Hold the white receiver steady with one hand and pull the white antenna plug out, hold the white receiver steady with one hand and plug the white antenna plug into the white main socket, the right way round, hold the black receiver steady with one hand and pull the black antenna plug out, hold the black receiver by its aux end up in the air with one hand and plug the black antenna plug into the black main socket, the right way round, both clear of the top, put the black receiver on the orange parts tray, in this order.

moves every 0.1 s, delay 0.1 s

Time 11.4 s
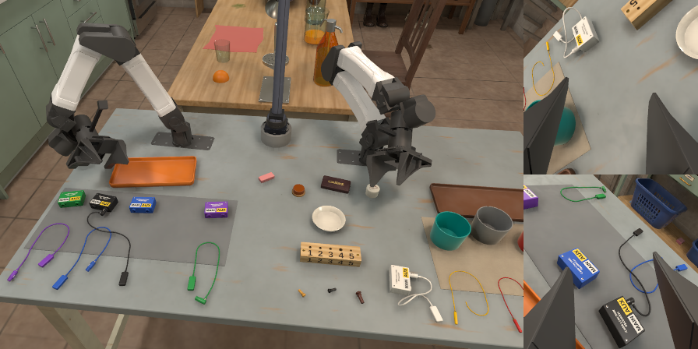C543 R405661433555531422444444438075 L574663410481558421440558556075

hold
L501498499502500499500
L502495497504500497500
L505490491509501493500
L506485484513503488500
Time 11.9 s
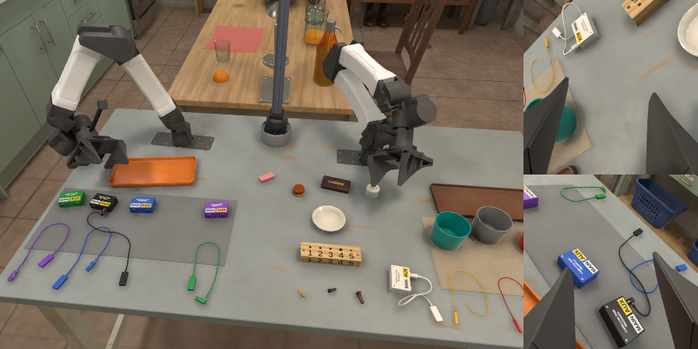C543 R405661433555531422444444438075 L575663409483562423441556558075

L507482476518505483500
L507482471521507479500
L506486464523508476500
L503494460522509474500
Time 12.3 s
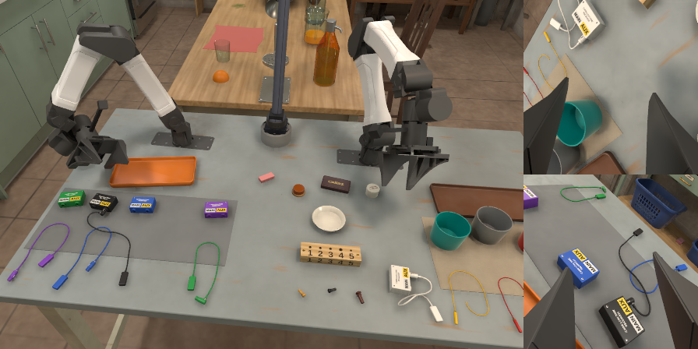C543 R405661433555531422444444438075 L577656400495581441459552575075

L499504456522511473500
L495508456521513472500
L490511456519515472500
L484514457517516472500
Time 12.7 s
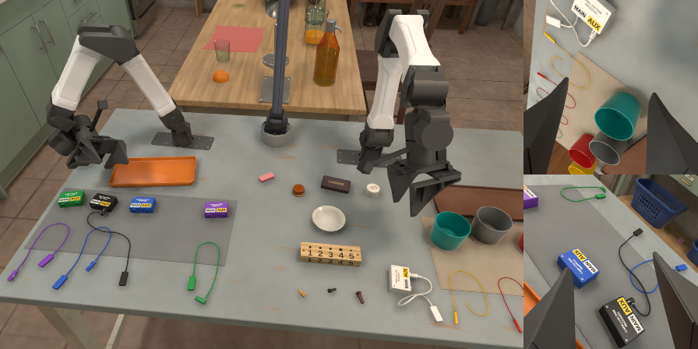C543 R405661433555531422444444438075 L577657383521591465488538592075

L481519462516516473500
L478522465515515473500
L481526472514512477500
L486530479512509481500
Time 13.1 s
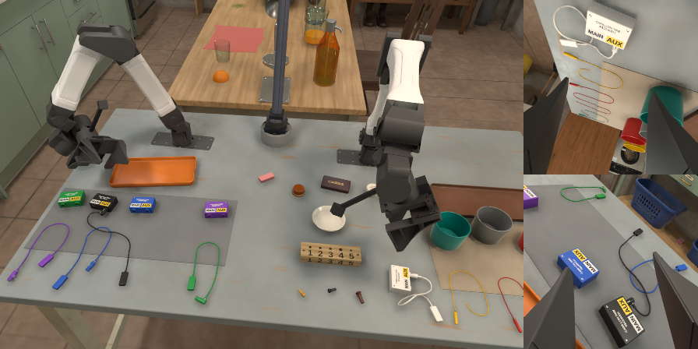C543 R405661433555531422444444438075 L570663368547585476517519597075

L494530487510505487500
L499527492508502492500
L501522495506500496500
L502516497504499497500
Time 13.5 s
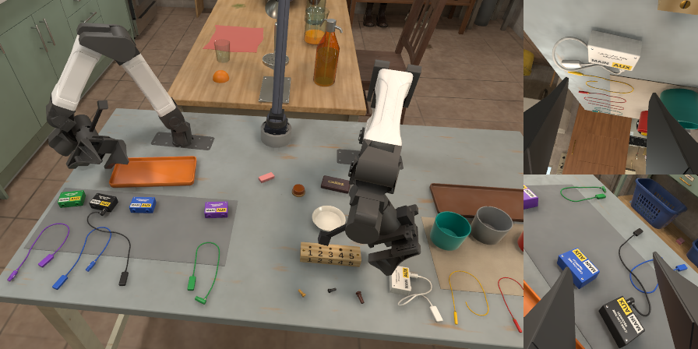C543 R405661433555531422444444438075 L568673363558579483523504597075

L502510498
hold
hold
L502505497500499500500
L505508496500498500500
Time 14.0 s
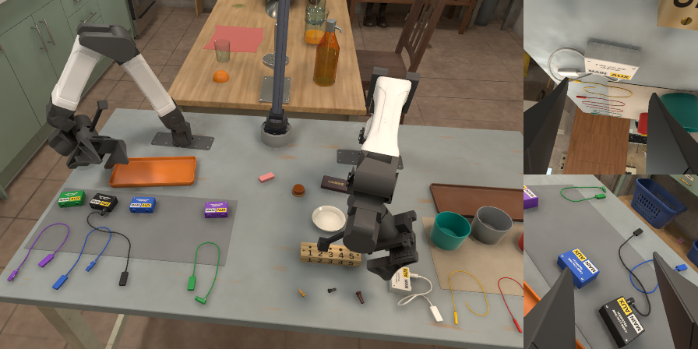C543 R405661433555531422444444438075 L568676363559579485523501597075

L508514495501497501500
L511519495501497501500
L514523496501497501500
L515524499502498501500
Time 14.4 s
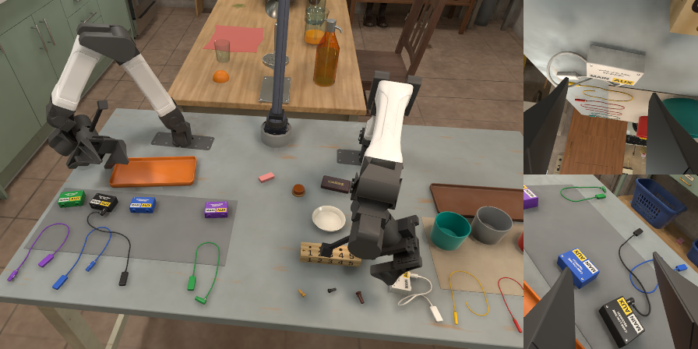C543 R405661433555531422444444438075 L571679361559579486520502598075

L515524500
L514524499
L511521499
L508516500
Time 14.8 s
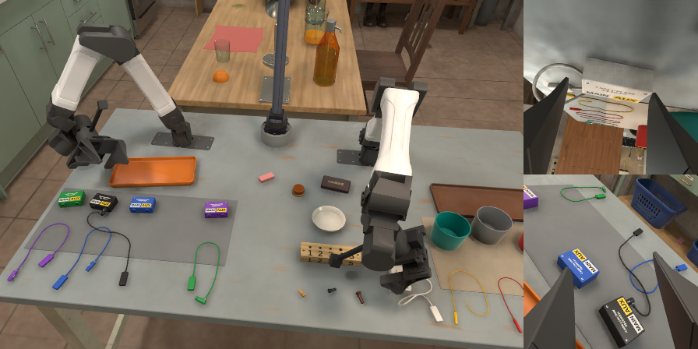C543 R405661433555531422444444438075 L576686360559580487518502598075

L505511502
hold
L502507502502500500500
L501507502502500500460
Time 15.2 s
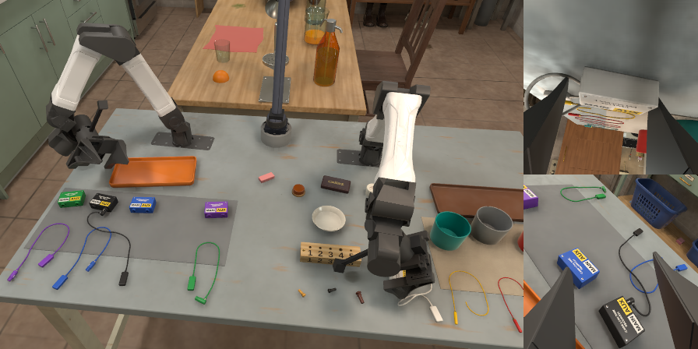C543 R405661433555531422444444438075 L578689359559580487518502598075

L501506502502500500460
L502506502501500500460
L502506501501500500490
L501506502502500500490
L501506502502500500490
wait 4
L501502501
L501498501501500500500
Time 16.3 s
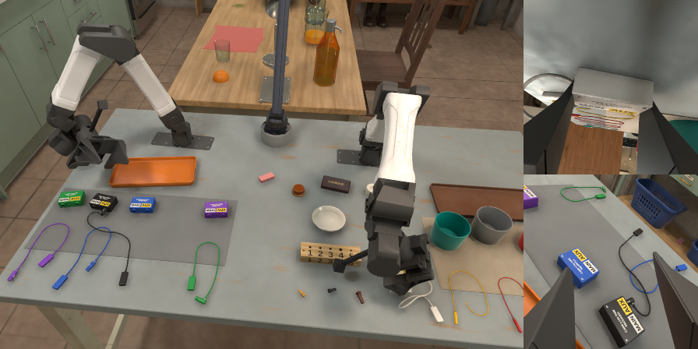C543 R405661433555531422444444438075 L578689359559580488519501598059

L501490500
L501479499500501500500
L500466497498504501500
L500454497496507502500
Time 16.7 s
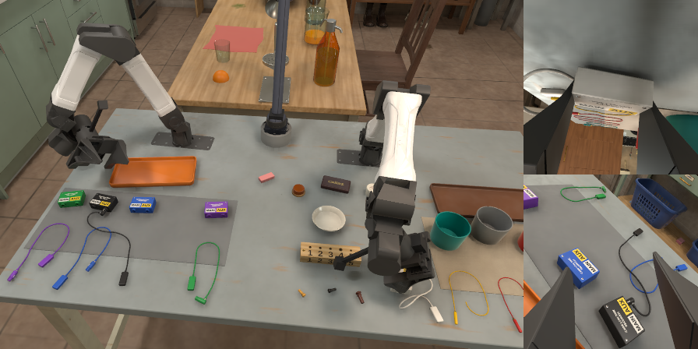C543 R405661433555531422444444438075 L578687360559580489519499598059

L498443496493511503500
L498436495492515503500
L500433495491519504500
R500500499500500500495 L502432495491521504500
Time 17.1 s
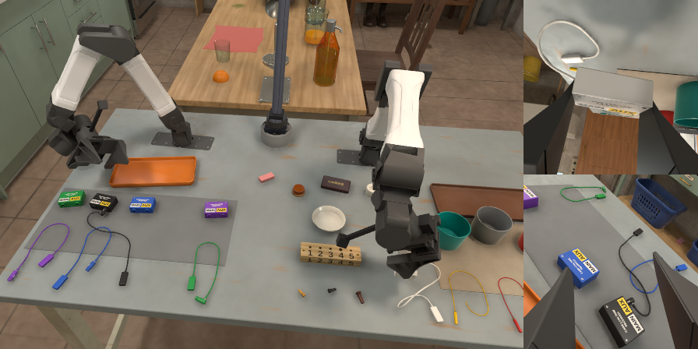C543 R405661433555531422444444438075 L577670360555581478533504594059

R502497497500498502500 L502430496491523505500
R504494494501496504480 L501429497491524505500
R509486487502491508500 L500430498490524505500
R514479481502487512484 L499430500490524504500
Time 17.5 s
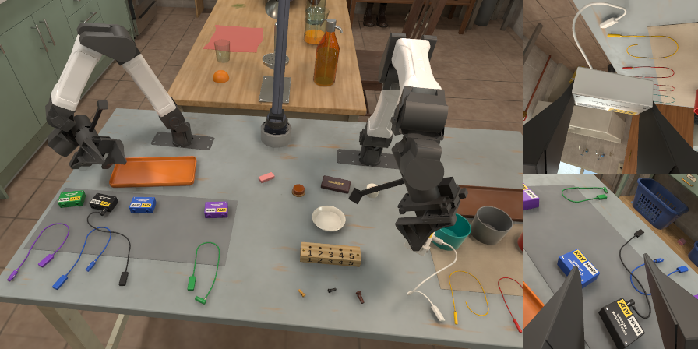C543 R406661432556532424446444437055 L577647359540581457559514580059

R522469473502483516500 L496434504490524504500
R531463469502481518492 L491439508490525505500
R541458468501480520500 L484449514491525505500
R547455471500481521500 L478458518492526505500
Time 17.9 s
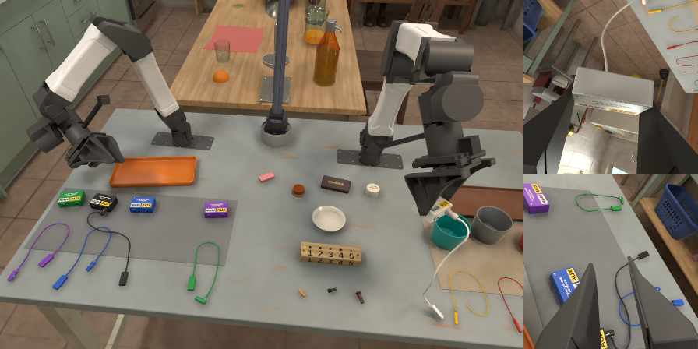C543 R414650422564545437471438427031 L575625359517578440580525555059

R551452477497482520500 L471469524493527505500
R552450484495484519500 L464477529493527505500
R554450493493486517500 L458484533493527505500
R555449501491488516500 L452488535493529506500
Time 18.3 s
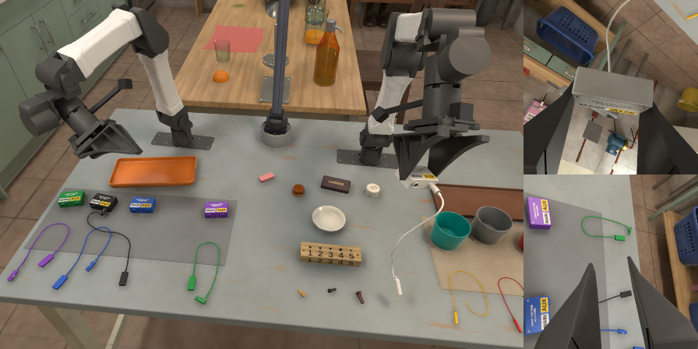C543 R433633411564559451506433426031 L565615368489574433592534522059

R556448507489489513500 L451490536494530506500
R555448511488490511500 L452490536494529506500
R553450516487491508500 L451491535494529506500
R550452519487493506500 L451492534494528506500
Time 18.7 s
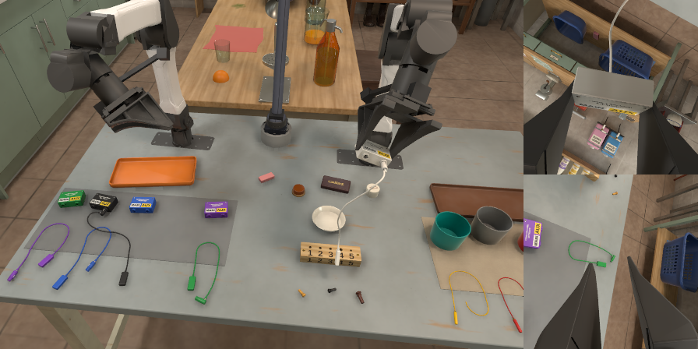C543 R454614411561564453529427438031 L547613382459569440590541485059

R546457519488494504500 L451492535493529506500
R539464515490495504500 L452491536493529506500
R533475511494496503500 L453490536493529506500
R530484506497497503500 L452489536494529507500
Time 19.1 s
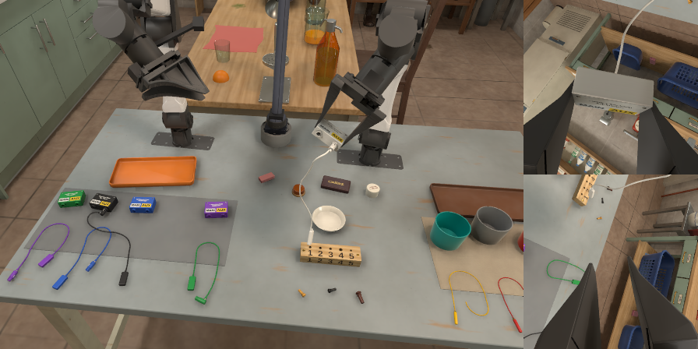C543 R472599416561561450539421452031 L529612395435563457575545451059

R527497499501497503500 L454489536494528507500
R525506494503498503500 L456492534495526506500
R521510493504498503500 L460494528495523506500
R517507494503499503500 L467495520496519505500
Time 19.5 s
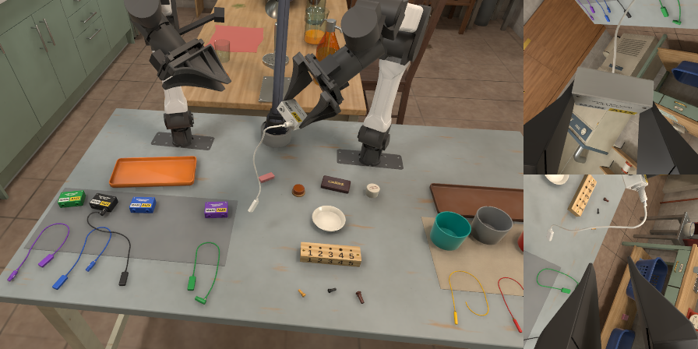C543 R483596417561562451543422455031 L512609410419556481549546426059

R513503494 L475493513496514505500
R509502496501500501500 L481493509497510504500
hold
R502501498
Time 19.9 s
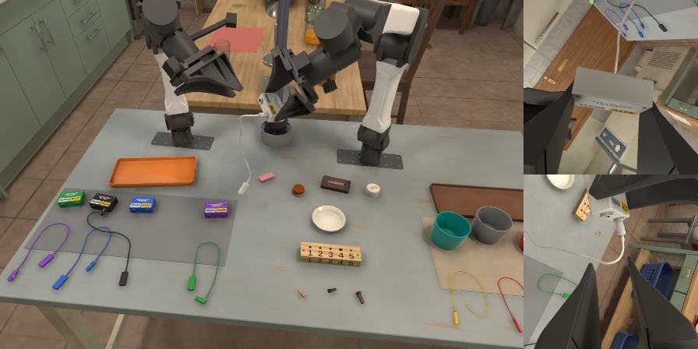C543 R488598415560565454546424453031 L503609416415553495533546418059

hold
hold
hold
hold
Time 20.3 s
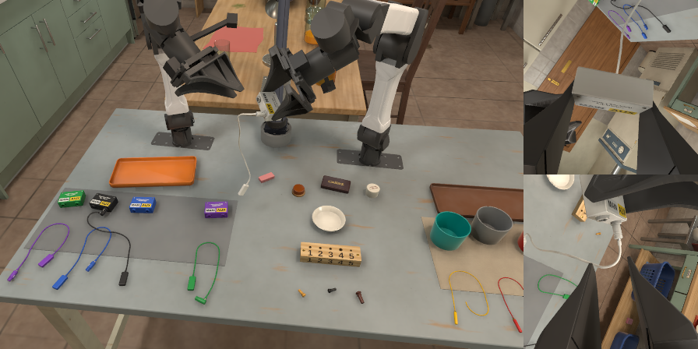C543 R489598415560565454546424453031 L502609417415553496532546417059

hold
hold
hold
hold
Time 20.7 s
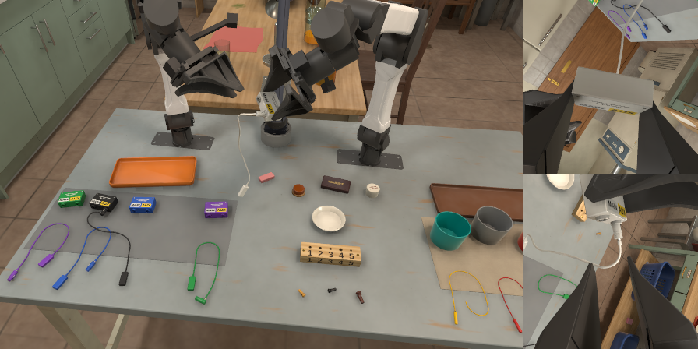C543 R489598415560565454546424453031 L502609417415553496532546417059

hold
hold
hold
hold
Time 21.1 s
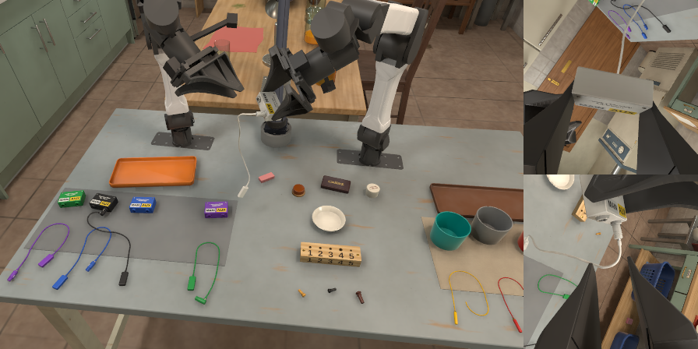C543 R489598415560565454546424453031 L502609417415553496532546417059

hold
hold
hold
R502501498
R504503497500501501500
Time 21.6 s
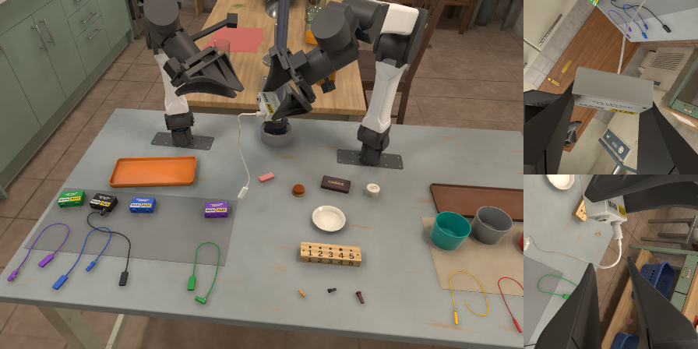C543 R489598415560565454546424453031 L502609417415553496532546417059

R507504495498502501496
R511507491496504501500
R514509490495505501500
R515508491494505501500
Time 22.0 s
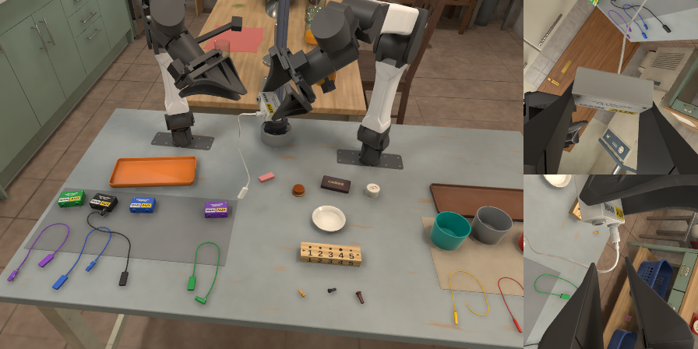C543 R491600413559565451545424454027 L502609417415553496532546417059

R515507493494504501500
R512507494
R510507494
R508507494499501500500
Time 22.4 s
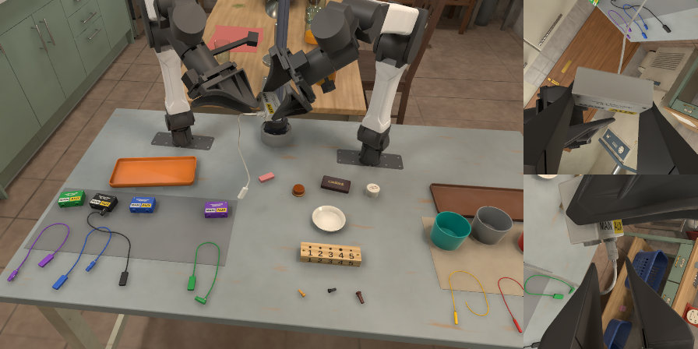C543 R497604410555563445545422456027 L502609417415553496532546417059

R508509494
R508510494501500501500
R507510495
R505507495
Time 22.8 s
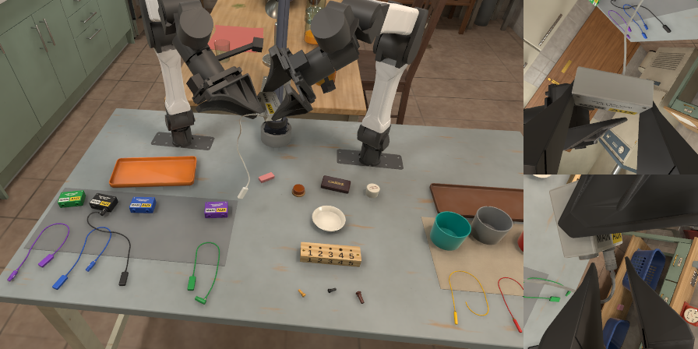C543 R499606408555562444545422456027 L502609417415553496532546417059

hold
hold
R503503498501500500473
hold
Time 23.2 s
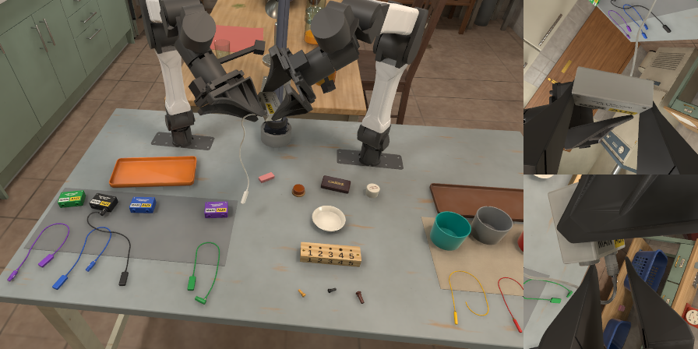C543 R500607408554563445545422456027 L502609417415553496532546417059

hold
hold
hold
hold
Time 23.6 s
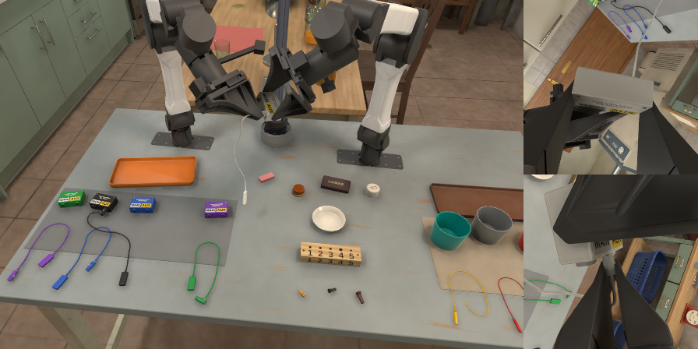C543 R500607408555563445545422456008 L502609417415553496532546417059

hold
R495501492498504501500 L500498505501501500500
R488499485496507502500 L505503510505501497500
R483496480494510503500 L511507516509501494500
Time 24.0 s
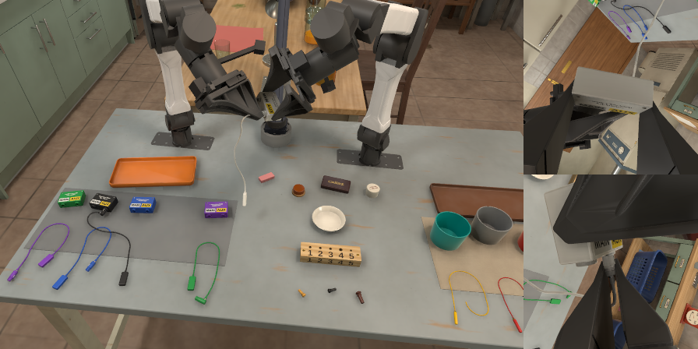C543 R499607407554563444544422456008 L502609417415553496532546417059

R476493474492513504500 L516511522512501492500
R470491468490516505500 L520514529516500490500
R465489463489518506500 L524516534519500488500
R461488460488520506500 L526517536520500487500
